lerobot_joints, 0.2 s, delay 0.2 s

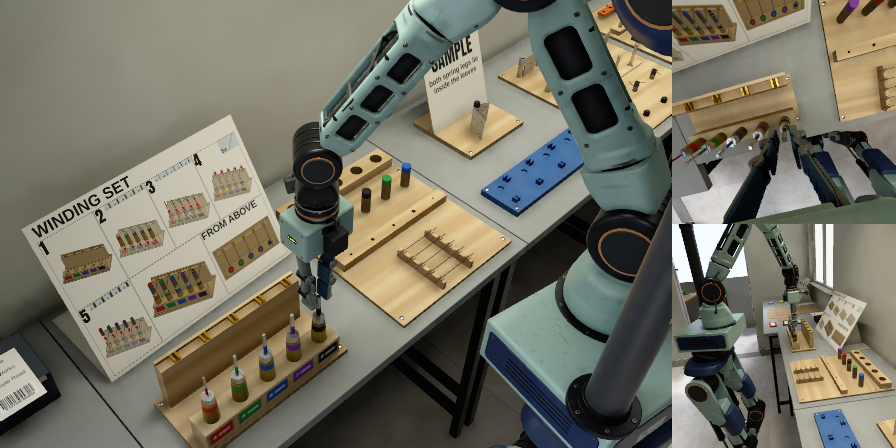R joints -23 30 23 118 -20 34 50, 343 286 162, 1 1 -100, 18 -98 -1, 20. Torso joints 428. Base. Camera -303 677 1049, 60 -39 -70, -54 -84 1
{"j1.pos": -23.0, "j2.pos": 30.2, "j3.pos": 23.0, "j4.pos": 118.5, "j5.pos": -20.4, "j6.pos": 34.3, "j7.pos": 49.7, "grip.pos": 14, "t1.pos": 428.1, "forward.pos": 0.0, "left.pos": 0.0, "turn_left.pos": 0.0}

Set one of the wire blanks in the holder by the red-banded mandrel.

{"j1.pos": -21.1, "j2.pos": 27.4, "j3.pos": 24.8, "j4.pos": 118.3, "j5.pos": -18.6, "j6.pos": 37.3, "j7.pos": 47.1, "grip.pos": 14, "t1.pos": 428.2, "forward.pos": -0.1, "left.pos": 0.1, "turn_left.pos": 0.0}
